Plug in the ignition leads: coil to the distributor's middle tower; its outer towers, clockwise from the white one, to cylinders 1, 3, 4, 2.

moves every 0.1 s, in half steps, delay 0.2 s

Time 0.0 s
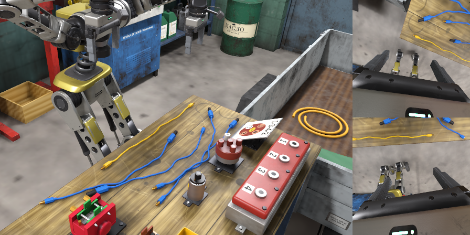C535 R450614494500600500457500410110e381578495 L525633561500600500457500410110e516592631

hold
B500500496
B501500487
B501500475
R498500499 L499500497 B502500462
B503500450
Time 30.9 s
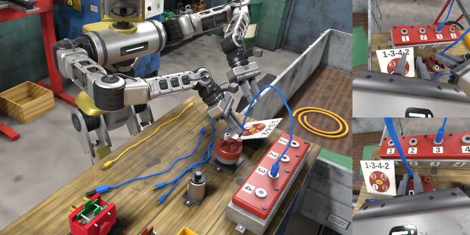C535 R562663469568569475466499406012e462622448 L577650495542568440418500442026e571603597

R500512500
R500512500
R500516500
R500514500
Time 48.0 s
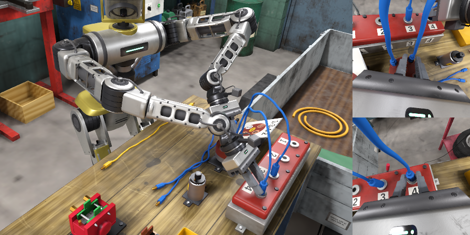C535 R569670411561568458443500418026e466625451 L556669459537567436413500450021e567600552

R464466524498490514500 L477466538513508499500
R451464529497484523500 L474466545522512499500
R439472531495480528500 L474474552529514499500e485454526
R428484530495478533500 L473484554530516500500e485458524
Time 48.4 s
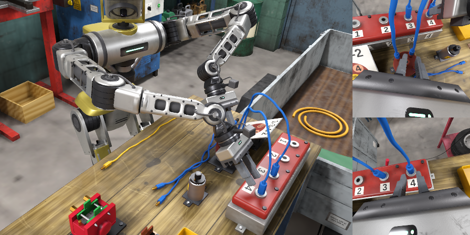C535 R563664416557572460447496415026e461621447 L553663466535572440412504453021e567596556

R422490530494476534500 L473490558532516501500
R419496533495476533500e451466481 L476496561533516499500
R414502533495476533500e452468484 L475502563533516499500
R410506533495478533500 L475508563531516498500
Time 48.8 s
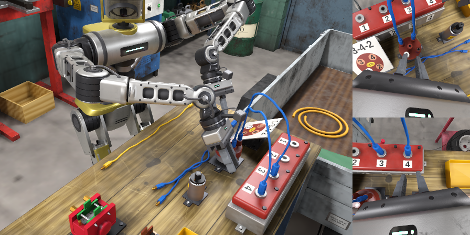C535 R547661422546582465464481409026e452613442 L547660478529584454407514466021e564587561

R408510532496478535500 L476510566531516498500
R405514533496476535500 L478514567533516499500
R404516535495476533500 L478516567532516501500
R403518533495478533500e457482493 L477520569530518500500e496494505
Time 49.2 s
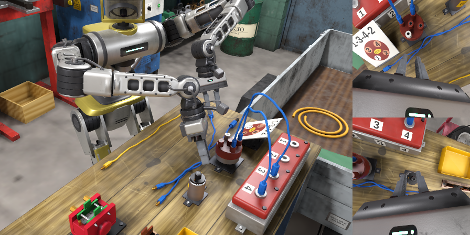C535 R528662430531590468485472405026e441608439 L542661492526592471404522482021e563585565

R403520533494478534500e465484496 L477522569531518498505
R403522533494476534500e465488496 L479524569533516499500
R403524533497476533500e465492496 L479524569533516499500
R406524532497478533500e468492497 L481526570530516500500
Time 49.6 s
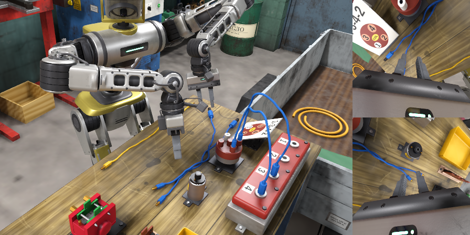C535 R508665437514594468509467406026e432604437 L537665507525596490403525500026e563583566

R407526530494478534500 L482526568530516500500
R409526529494478534500 L482526568533516499500
R414524528495478533500 L482526566533516499500
R417524526495476533500 L483526565531516498500
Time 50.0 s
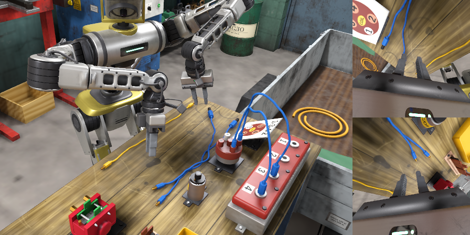C535 R488670444497594465532468411026e425603437 L533671522525596509404523517026e563584564

R423524523495476533500 L484524563531516498500
R428524521495478533500e503500499 L486524559531516498500
R433524519495478533500e513498501 L488522558532516501500
R440522518495478533500 L489520556532516501500
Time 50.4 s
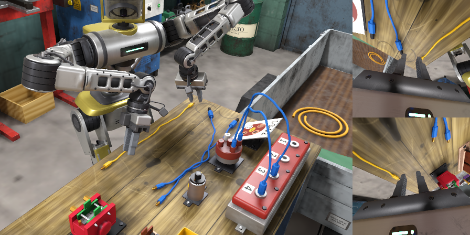C535 R473675449484591461551474418026e422604436 L530675534528592526407520532026e562586558

R448520515495478533500 L491518553531516498500
R457518510495478533500 L491516546531516498500e483518449
R466516507495478533500 L493514543530516500500
R481514505495480528500 L496512529526514500500
